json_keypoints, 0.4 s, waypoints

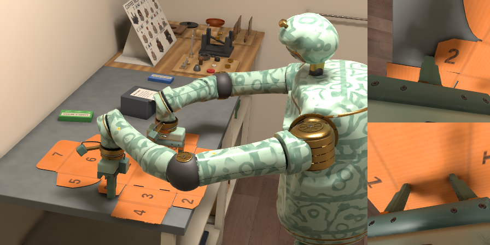R 512 -20 875, 0 -1 -100, 100 1 0, 84. L 612 199 877, 1 1 -100, 0 -100 -1, 0. Base. Camera 147 1577 1781, 17 -89 -42, -97 -22 5
{"right": {"points": [512.3, -18.4, 994.8, 460.6, -20.6, 874.8, 564.2, -19.7, 874.8]}, "left": {"points": [610.3, 197.3, 996.6, 611.6, 189.1, 876.5, 611.7, 209.1, 876.8]}, "base": [0.0, 0.0, 0.000]}

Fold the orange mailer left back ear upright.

{"right": {"points": [511.9, -19.1, 983.3, 459.8, -20.7, 863.4, 563.8, -19.7, 863.3]}, "left": {"points": [611.6, 216.0, 1014.2, 612.9, 181.4, 898.9, 612.9, 201.1, 894.7]}, "base": [0.1, 0.0, 0.000]}
